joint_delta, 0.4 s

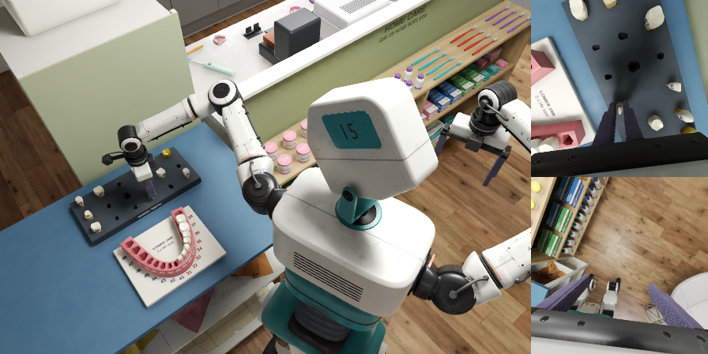R joints 131 35 -103 97 -56 97 -120, 412 -155 293, 0 0 -100, 0 -100 0, 128. L joints 109 47 91 96 79 74 6, 20 681 60, 0 0 -100, 54 84 0, 16. Torso joints 387. Base. Camera -471 -140 1235, 50 35 -79, 54 -84 -4

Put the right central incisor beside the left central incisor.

L536474383508464590495485
